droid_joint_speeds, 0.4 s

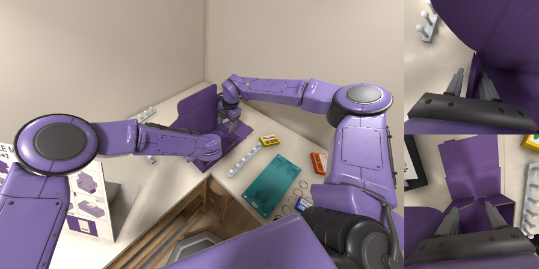R joints 115 49 55 91 81 87 75, 552 -286 78, 2 0 -100, -91 -41 -2, 60. L joints 114 -14 56 89 60 86 101, 481 -75 42, 53 25 -81, 40 -91 -2, 38. Torso joints 681. Base. Head -18 50. Camera 120 -24 592, 61 -20 -77, -31 -95 0

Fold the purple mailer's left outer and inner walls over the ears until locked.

[0.00, 0.00, 0.00, 0.00, 0.00, 0.00, 0.01, 0.36, -0.04, -0.03, -0.04, -0.03, 0.00, -0.01, -0.04, 1.00, 0.000, 0.000, 0.000, 0.000, 0.00, 0.00]
